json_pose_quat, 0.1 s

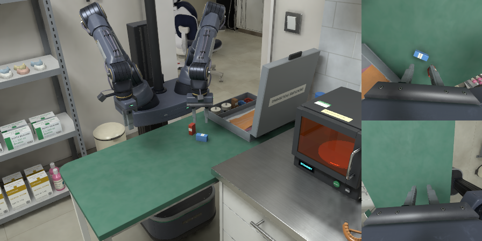R 379 -355 160, 0 0 -100, -100 -1 0, 27. L 433 -44 97, 0 0 -100, -61 -79 0, 40. Base. Camera 1493 -766 804, -76 44 -48, 53 84 -6
{"right": {"position": [0.379, -0.355, 0.160], "rotation": [0.003, -0.709, 0.705, -0.001], "gripper": 0.027}, "left": {"position": [0.433, -0.044, 0.097], "rotation": [0.000, 0.947, -0.322, 0.001], "gripper": 0.040}, "base": [0.000, 0.000, 0.000]}

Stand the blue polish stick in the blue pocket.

{"right": {"position": [0.378, -0.355, 0.160]}, "left": {"position": [0.436, -0.044, 0.095], "rotation": [0.000, 0.920, -0.393, 0.000]}}
